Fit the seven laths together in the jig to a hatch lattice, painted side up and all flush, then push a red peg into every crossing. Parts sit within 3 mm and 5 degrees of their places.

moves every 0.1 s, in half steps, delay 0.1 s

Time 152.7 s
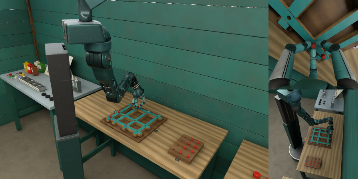C525 R510695591501600501404500529017t500483652i514508652m485509653e472646534

R543468455
R566484430t500499500
R583496411
R591500403498502501500
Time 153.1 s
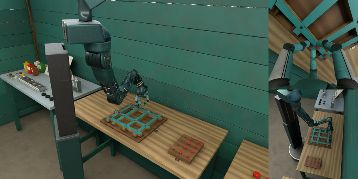C525 R521689580500600501404500529023t500480652i517510653m483510653e476649526

R589500403
R589500403i501500500
R590500405499502498500
R589500403
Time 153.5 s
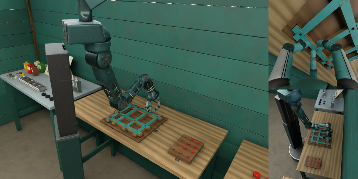C525 R540689560500600500404500529023t500480652i517510653m483510653e481650517

R591500403
R589500403500502500500
R590500405
R590500405499502498500
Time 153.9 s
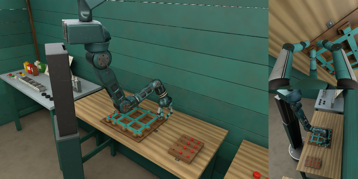C525 R557689542499600500405499531024t500480652i518510653m483510653e487650512

R590498405
R589498403501502497500
R591500403
R589502403499502498500
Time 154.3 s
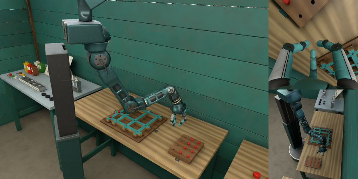C525 R576689521500600501405499532024t500480652i518510653m483510653e498646506

R585506410
R566522430499502498500
R543536455
R520528481
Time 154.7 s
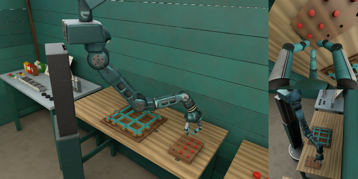C525 R594692501499600500406499533024t500480652i518510653m483510653e513637499

hold
R499500503
hold
hold
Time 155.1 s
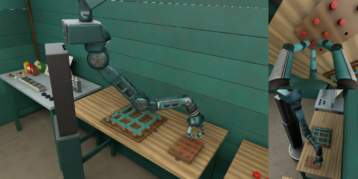C525 R596694500500600500406500533024t500480652i518510653m483510653e513637499

hold
R501514502t500505500i496497500m505497500
R502526504
R499524503t500505500i495497500
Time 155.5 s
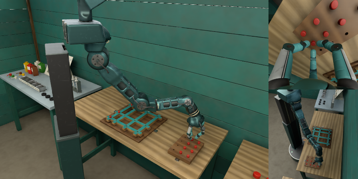C525 R596695500500600500406500533022t500480653i517510653m483510653e513637499

R500516500t500505500i495497500m505497500
Rt500505500i495497500m505497500
R500504500t500501499i498499499m502499499
Rt500505497i492496495m508496495
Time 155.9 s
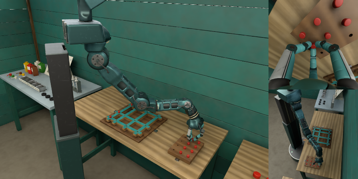C525 R596699500500600500406500533012t500486653i513507653m488507654e513636499

Rt500510494i486492491m513492491
Rt500513493i483490489m517490489
Ri484491490m516491490
hold
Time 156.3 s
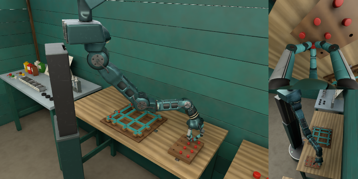C525 R596699500500600500406500533010t500486652i512507652m489506652e513636499

hold
R500474500
R498448501
R485436510500498500500
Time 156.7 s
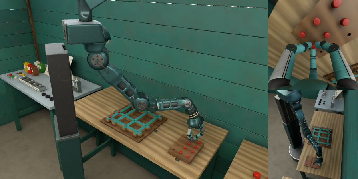C525 R596696500500600500406500533010t500487652i512507652m489506652e513637499

R461446521500496500500
R428468539500492500500
R399488558499488503500
R384500568499488503500
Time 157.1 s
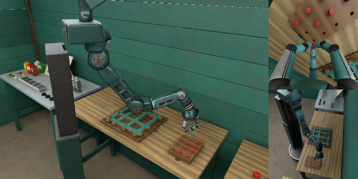C525 R585687506501600500404501529010t500487652i512507652m489506652e506642500

R382502568501488502500
R381502567501486502500
R383502566501486502500
R383502566499488503500
